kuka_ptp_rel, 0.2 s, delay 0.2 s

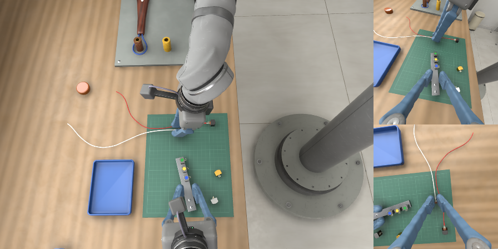R joints 77 20 -96 82 -142 90 -127, 614 -73 19, 24 -5 -97, -22 -97 0, 7. L joints 66 21 -75 41 -90 91 -122, 638 87 22, -17 -69 -70, -97 23 0, 18. Camera 648 193 696, -8 -37 -93, -96 29 -3

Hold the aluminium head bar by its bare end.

R: PTP_REL {A1 0.01, A2 0.10, A3 -0.03, A4 0.19, A5 -0.03, A6 0.01, A7 0.10}
R: GRIP(8.7)
L: GRIP(8.6)
